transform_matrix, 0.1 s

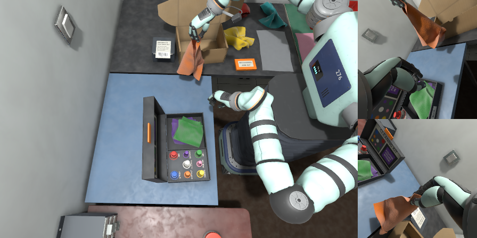R 514 -185 311, 0 0 -100, 97 26 0, 0, tips 11 34 105, 18 38 104, 4 41 106. L 432 26 181, 7 -5 -100, -82 57 -9, 10, tips 13 -28 104, 18 -51 105, 4 -50 105. Base. Camera 601 379 870, -2 -39 -92, -100 1 2
right matrix: -0.257 0.966 0.001 0.514 0.966 0.257 -0.003 -0.185 -0.003 0.000 -1.000 0.311; gripper: 0.000; thumb: 0.011 0.034 0.105; index: 0.018 0.038 0.104; middle: 0.004 0.041 0.106
left matrix: -0.571 -0.818 0.070 0.432 -0.821 0.569 -0.054 0.026 0.004 -0.089 -0.996 0.181; gripper: 0.010; thumb: 0.013 -0.028 0.104; index: 0.018 -0.051 0.105; middle: 0.004 -0.050 0.105
base: 0.000 0.000 0.000

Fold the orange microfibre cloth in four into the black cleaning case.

right thumb: 0.016 0.061 0.091; index: 0.015 0.024 0.096; middle: 0.004 0.031 0.100
left matrix: -0.548 -0.835 0.051 0.432 -0.835 0.543 -0.089 0.024 0.046 -0.091 -0.995 0.180; gripper: 0.025; thumb: 0.013 -0.018 0.104; index: 0.018 -0.061 0.105; middle: 0.004 -0.061 0.105
